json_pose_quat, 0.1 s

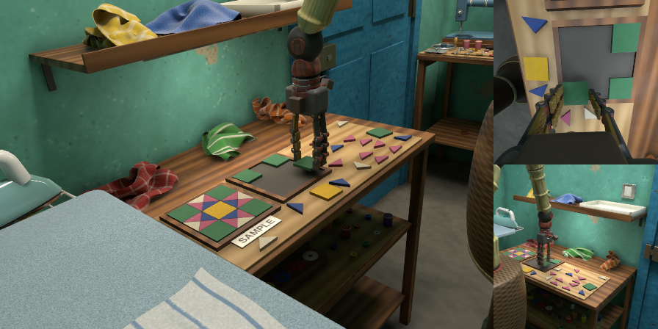R 533 190 820, 0 0 -100, 99 12 0, 54. Camera -150 893 1273, 72 -54 -43, -63 -77 -9
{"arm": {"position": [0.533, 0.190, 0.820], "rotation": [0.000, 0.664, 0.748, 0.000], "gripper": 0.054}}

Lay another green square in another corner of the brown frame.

{"arm": {"position": [0.532, 0.189, 0.810], "rotation": [-0.001, 0.660, 0.751, 0.003], "gripper": 0.049}}
